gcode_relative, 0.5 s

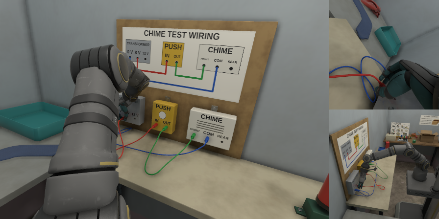R 544 309 945, 22 -3 -97, 1 100 -3, 16, tips 13 25 104, 18 53 106, 3 54 105. Base. Camera -29 -121 1243, 88 35 -33, 40 -91 9

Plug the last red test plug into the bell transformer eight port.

G91 G1 X0.0 Y0.0 Z0.0 A0.0 B0.0 C0.0 S0.0
M100 (thumb) 0.2 -0.4 0.3
M100 (index) 0.0 -9.2 0.3
M100 (middle) 0.0 -1.4 0.3
